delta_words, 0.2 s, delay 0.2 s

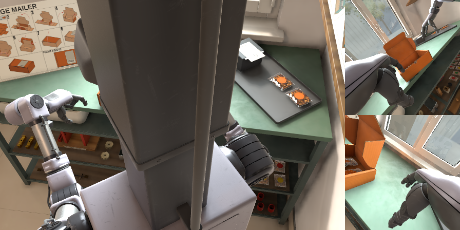R 71 954 955, -19 98 6, -10 -7 99, 94, tips 15 -8 124, 25 101 125, 5 101 125, -16 102 122, -39 97 106. L -364 942 833, 27 93 26, -52 37 -77, 45, tips 15 -5 125, 24 -87 126, 5 -43 74, -11 -40 66, -27 -37 60. Base. Camera 1866, -1 76 65, 100 2 0

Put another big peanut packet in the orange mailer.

R right 91 down 4 away 52 cw 15 tipright 7 close 1t500500500i500500500m500500500r500500500l500502499 L right 0 tipaway 0 open 1t500500500i500501500m500500499r500501500l500500500 B500500500
